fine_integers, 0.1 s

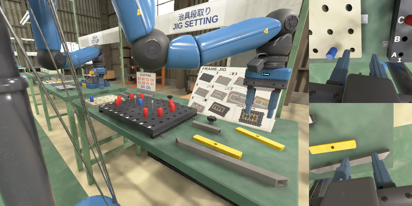R 397 -500 162, 0 0 -100, 0 -100 0, 42. L 334 355 137, 0 -1 -100, -20 -98 0, 40. Base. Camera -103 -557 306, 69 66 -29, 69 -72 0
39657,-50001,16188,-31410,-2,14,4235,33353,35503,13697,31203,-3217,72,4012,0,0,0

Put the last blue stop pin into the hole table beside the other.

39686,-49998,16174,-31416,0,4,4275,31213,40990,12273,31289,-3227,-9,4012,-8,1,-1
